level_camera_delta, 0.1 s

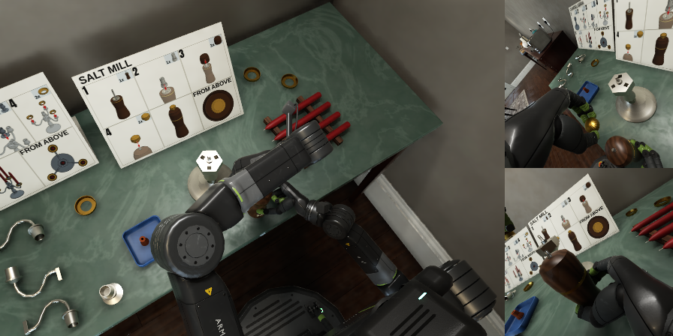R 75 994 351, -93 34 -17, -18 0 98, 38, tips 16 20 124, 25 72 125, 7 74 125, -10 43 56, -22 42 51. L 39 830 346, -1 100 0, 99 1 13, 19, tips 15 -30 124, 24 -64 126, 7 -64 125, -10 -42 56, -22 -41 51. Base. Camera 1055, 5 91 41, 100 -6 0

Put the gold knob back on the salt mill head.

R500500501500500500485t504536488i497481494m499485496r500499500l500500500 L534509505500490500485t502487496i499508498m500505498r500500500l500500500 B500500500
